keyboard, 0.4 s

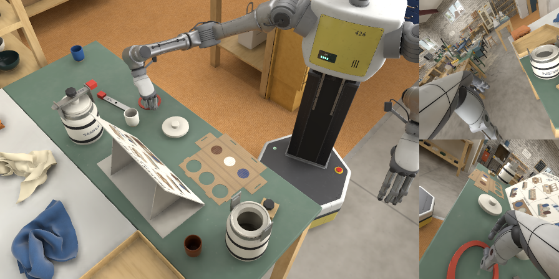R -253 1170 1155, 0 100 0, 43 0 -90, 10, tips 17 32 122, 18 70 123, 7 47 80, -11 44 71. L 487 858 564, 0 100 0, 41 0 91, 104, tips 9 10 133, 25 -112 135, 7 -113 135, -11 -113 131. Base. Camera 2046, 0 77 64, 100 0 0

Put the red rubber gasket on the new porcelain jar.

R> f11
